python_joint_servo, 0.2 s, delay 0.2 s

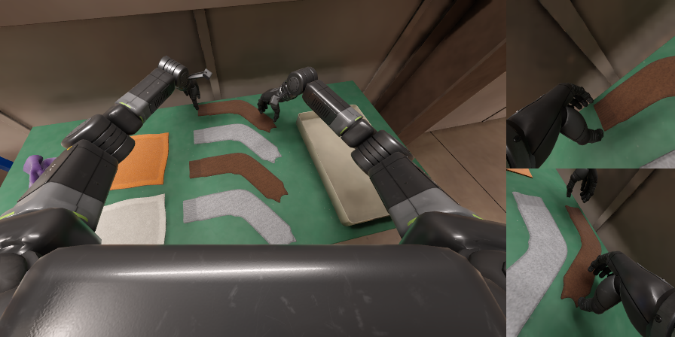R joints 60 18 -55 65 60 -60 -10, 613 -64 886, 0 0 -100, 71 70 0, 58, tips 15 10 124, 21 83 125, 4 83 125, -12 84 122, -28 86 109. L joints 68 24 -63 50 43 -57 35, 695 252 887, -1 0 -100, -99 -14 1, 58, tips 15 -10 124, 21 -84 126, 4 -84 125, -12 -84 122, -27 -86 109. Torso joints 332. Base. Head 0 60. Camera 68 1 1406, 48 0 -88, 0 -100 0
right.servo_j([1.045, 0.320, -0.963, 1.134, 1.044, -1.047, -0.183])
right.gripper.move(0.058)
right.move_thumb(0.015, 0.010, 0.124)
right.move_index(0.021, 0.083, 0.125)
right.move_middle(0.004, 0.083, 0.125)
right.move_ring(-0.012, 0.084, 0.122)
right.move_little(-0.028, 0.086, 0.109)
left.servo_j([1.182, 0.423, -1.099, 0.866, 0.754, -0.997, 0.605])
left.gripper.move(0.058)
left.move_thumb(0.015, -0.010, 0.124)
left.move_index(0.021, -0.084, 0.126)
left.move_middle(0.004, -0.084, 0.125)
left.move_ring(-0.012, -0.084, 0.122)
left.move_little(-0.027, -0.086, 0.109)
torso.move(0.332)
base.move(0.000, 0.000, 0.000)
head.move(0.000, 1.051)

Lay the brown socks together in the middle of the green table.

right.servo_j([1.041, 0.274, -0.966, 1.036, 1.057, -1.003, -0.253])
left.servo_j([1.214, 0.276, -1.094, 0.595, 0.753, -0.890, 0.540])
left.gripper.move(0.059)
left.move_ring(-0.012, -0.083, 0.122)
left.move_little(-0.028, -0.086, 0.109)
